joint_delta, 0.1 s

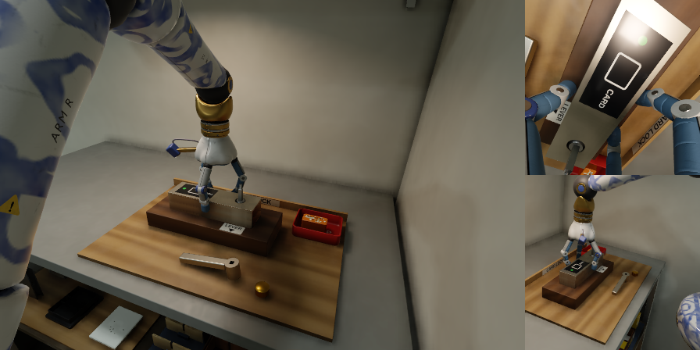R joints -5 37 -5 82 4 61 7, 592 11 89, 0 0 -100, 99 -15 0, 68, tips 0 -55 146, 30 19 146, -29 20 146. Torso joints 454. Camera 56 -186 411, 89 15 -43, 19 -98 4

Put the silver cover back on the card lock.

R500479498484498536503539t500491500i523511500m477511500
